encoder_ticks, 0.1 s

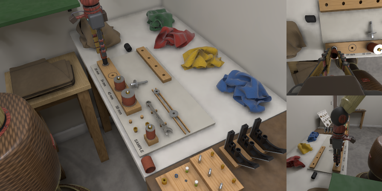R joints -27 11 33 96 -1 39 29, 510 238 110, 2 0 -100, -3 -100 0, 24. Torso joints 244. Base. Camera 310 -681 705, 27 67 -69, 90 -43 -7
1745,2167,2426,3140,2038,2491,2378,24,244,0,0,2048

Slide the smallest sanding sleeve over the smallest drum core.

1745,2168,2425,3139,2038,2492,2378,20,244,0,0,2048
